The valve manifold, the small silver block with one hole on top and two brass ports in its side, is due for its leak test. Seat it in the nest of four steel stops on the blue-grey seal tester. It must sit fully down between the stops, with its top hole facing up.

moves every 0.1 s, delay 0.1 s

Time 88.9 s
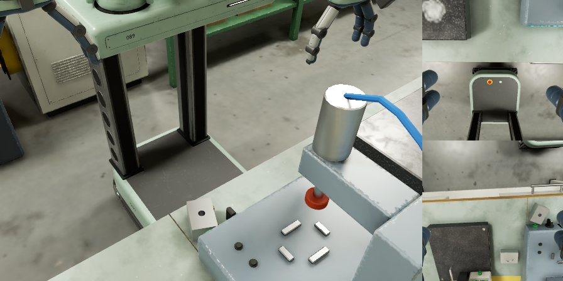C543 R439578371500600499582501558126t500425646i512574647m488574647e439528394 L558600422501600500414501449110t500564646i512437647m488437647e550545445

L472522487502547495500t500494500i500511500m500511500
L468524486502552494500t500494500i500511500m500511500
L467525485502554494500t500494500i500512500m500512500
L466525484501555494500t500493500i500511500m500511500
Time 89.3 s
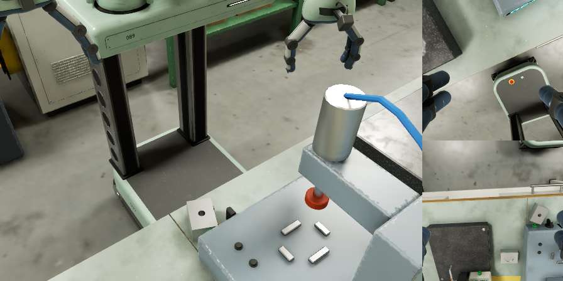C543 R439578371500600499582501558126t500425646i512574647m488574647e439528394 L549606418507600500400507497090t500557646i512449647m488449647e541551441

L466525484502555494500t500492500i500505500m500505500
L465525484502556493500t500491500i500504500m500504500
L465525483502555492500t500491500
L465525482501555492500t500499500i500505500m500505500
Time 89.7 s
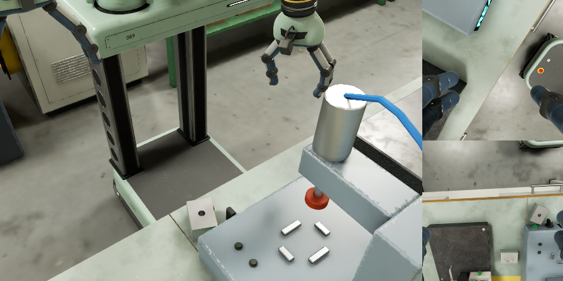C543 R439578371500600499582501558126t500425646i512574647m488574647e439528394 L538615412514599497418513555073t500547646i512457647m488457647e528558438

L465525482501555491500t500487499i500514499m500514499
L464525481501555490500t500498500i500502500m500502500
L464526481501555489500t500484498i500508499m500508499
L464526480500555488500t500503500i500493500m500493500
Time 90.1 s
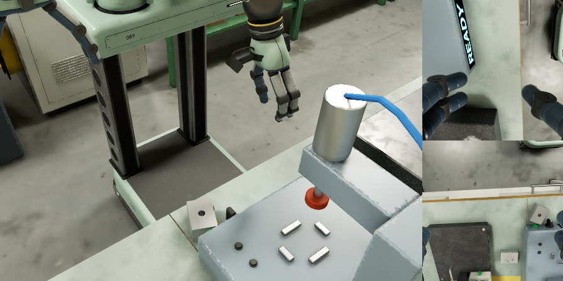C543 R439578371500600499582501558126t500425646i512574647m488574647e439528394 L527623405519597488466518592057t500539646i512465646m488465646e516566437

L464527479499554487500
L463526478498554487500
L461526478497554486500
L460526478496554484500
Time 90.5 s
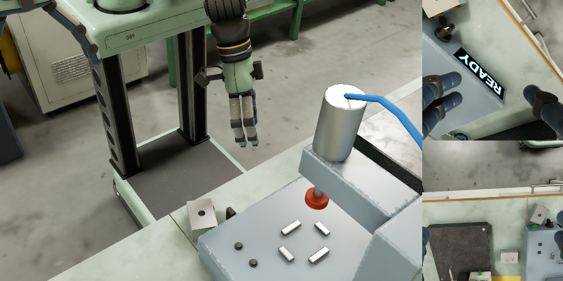C543 R439578371500600499582501558126t500425646i512574647m488574647e439528394 L516632397522594475527518595064t500541645i512460646m488460646e505575437

L459525477494553483500
L457525477493552482500
L457527475492550482500
L459531474491548482500
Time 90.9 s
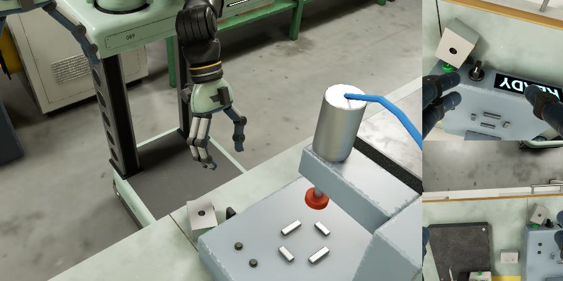C543 R439578371500600499582501558126t500425646i512574647m488574647e439528394 L502640389520588458578512562065t500542645i512459646m488459646e495584439

L467533475491539485500
L477533478493527490500
L488526484496516495500
L495516491498507498500
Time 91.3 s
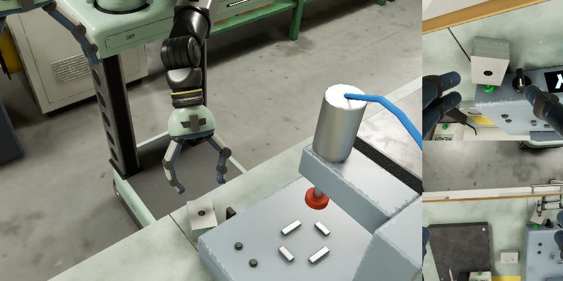C543 R439578371500600499582500558126t500425646i512574647m488574647e439528394 L492651380514582444597501525065t500542645i512459646m488459646e489596439

hold
hold
hold
hold
hold
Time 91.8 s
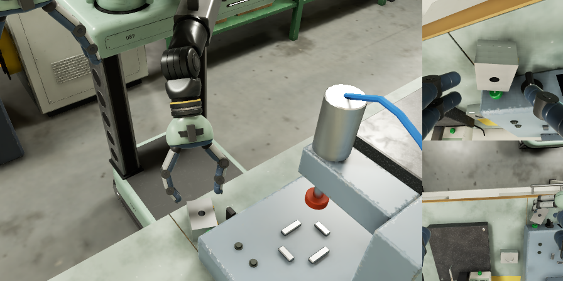C543 R439578371500600499582500558126t500425646i512574647m488574647e439528394 L491654379512581443598500521065t500542645i512459646m488459646e488600438

hold
L502498501
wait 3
L501500500t500499500i500501500m500501500
L502506497t500496500i500503500m500503500
L504514494499501500500t500488499i500509500m500509500
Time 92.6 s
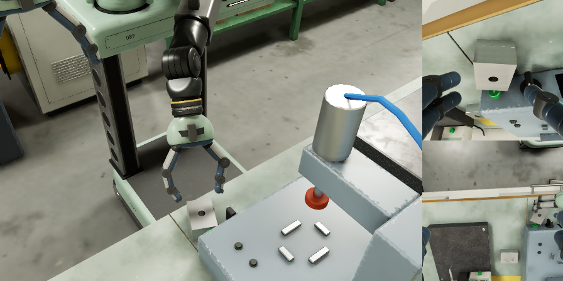C543 R439578371500600499582500558126t500425646i512574647m488574647e439528394 L491654379512581443598500521065t500542645i512459646m488459646e489600438

L505521491t500494499i500505500m500505500
L505524490t500501500i500500501m500500501
L503522490i500497500m500497500
L502519492
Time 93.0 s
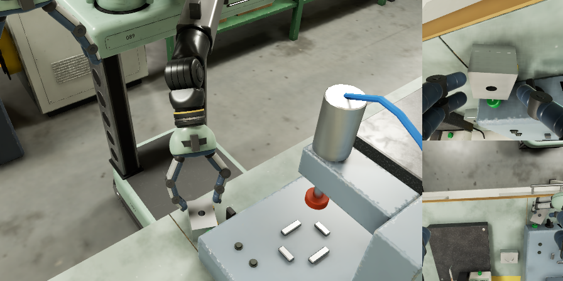C543 R439578371500600499582500558126t500425646i512574647m488574647e439528394 L493659376512581442598500520053t500535645i512465646m488465646e490605436

L502512495
L501506497t500501500
hold
Lt500494500i500506500m500506500
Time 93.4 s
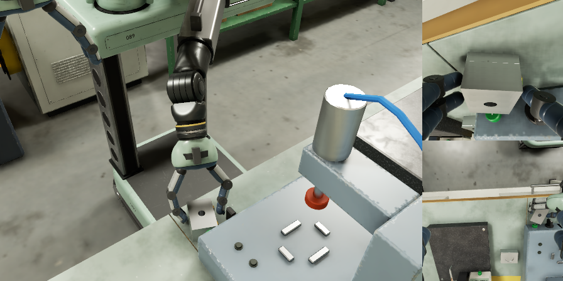C543 R439578371500600499582500558126t500425646i512574647m488574647e439528394 L493664374512581442598500520059t500538645i512462646m488462646e490610434

Lt500497500i500502500m500502500
Lt500485497i500511498m500511498
L501499501t500495500i500505500m500505500
Lt500496501i500504501m500500501
